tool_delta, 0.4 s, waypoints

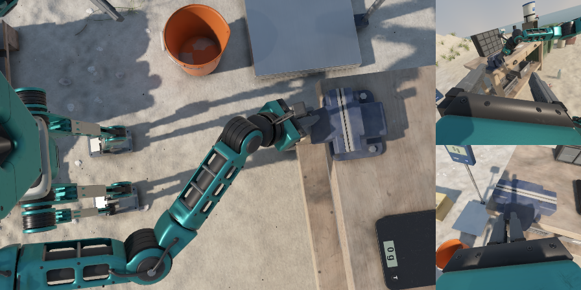R 205 835 161, 76 58 30, 49 -20 -85, 12. L -173 726 388, 74 7 -67, -64 41 -66, 94. Camera 1831, 0 99 12, 100 0 0

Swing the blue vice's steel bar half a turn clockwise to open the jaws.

R492519496499499536488 L500500500
